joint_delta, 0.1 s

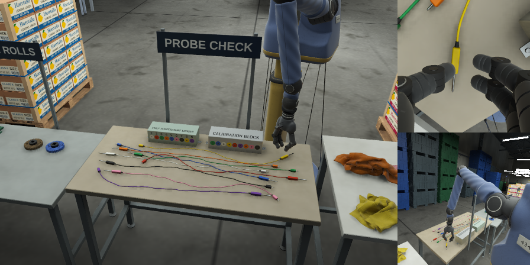R joints 20 115 -97 118 -14 -4 -66, 94 -776 75, 0 -1 -100, -89 45 0, 21, tips 0 -23 176, 15 21 178, -15 21 178. Torso joints 908. Base. Camera 414 -2320 1123, -40 74 -54, 88 47 0

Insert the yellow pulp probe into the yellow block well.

R500478505482493502516501t500500500i500501499m500501499 B500500500
